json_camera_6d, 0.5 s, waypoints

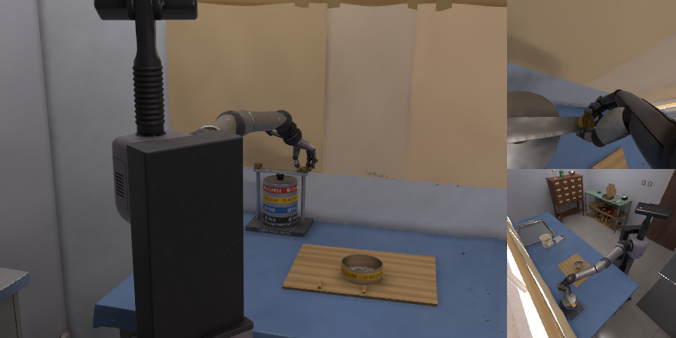R 170 -4 2146, 0 96 27, 88 -13 47, 23, tips 11 21 104, 18 56 105, 3 58 105, -10 51 102. Base. Camera 800, 0 -96 -27
{"arm": {"position": [0.170, -0.004, 2.146], "rotation": [-0.483, -0.233, 0.844, 0.875, -0.130, 0.465], "gripper": 0.023, "thumb": [0.011, 0.021, 0.104], "index": [0.018, 0.056, 0.105], "middle": [0.003, 0.058, 0.105], "ring": [-0.010, 0.051, 0.102]}, "base": [0.000, 0.000, 0.000]}

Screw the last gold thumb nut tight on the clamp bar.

{"arm": {"position": [0.170, -0.003, 2.145], "rotation": [-0.483, -0.232, 0.844, 0.876, -0.127, 0.466], "gripper": 0.039, "thumb": [0.012, 0.013, 0.104], "index": [0.018, 0.065, 0.105], "middle": [0.003, 0.065, 0.105], "ring": [-0.010, 0.064, 0.102]}, "base": [0.000, 0.000, 0.000]}
